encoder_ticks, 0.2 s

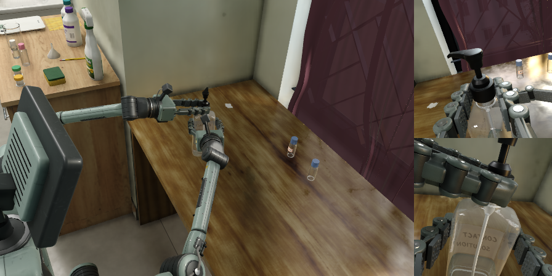R joints 67 -12 -55 54 -99 32 -34, 684 358 138, 32 92 -21, 94 -33 0, 75. L joints 34 71 -22 118 -149 45 49, 673 362 203, 98 -3 -20, -4 -100 0, 31. Torso joints 229. Camera 184 -578 917, 38 68 -62, 89 -44 5
2808,1908,1426,2662,918,2415,1664,75,2432,2861,1792,3394,357,2558,2601,31,229

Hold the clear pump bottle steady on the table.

2808,1907,1426,2662,919,2414,1663,66,2426,2860,1793,3394,351,2555,2604,23,229
